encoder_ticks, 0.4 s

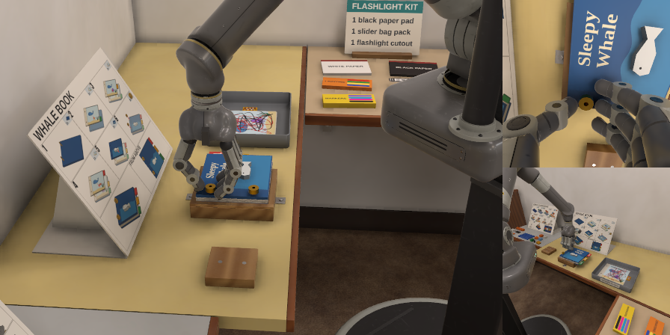R joints -88 46 -38 107 30 49 139, 338 447 79, 0 0 -100, -59 -80 0, 24, tips 0 -24 176, 30 20 177, 0 23 179, -30 20 177. Torso joints 757. Base. Camera -636 1039 804, 69 -50 -52, -59 -81 -1
1043,2571,1611,3270,2386,2600,3630,24,0,-24,176,30,20,177,0,23,179,-30,20,177,757,0,0,2048

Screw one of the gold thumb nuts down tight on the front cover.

1152,2525,1751,3267,2250,2545,3205,24,0,-25,176,30,22,177,0,23,178,-30,22,177,757,0,0,2048
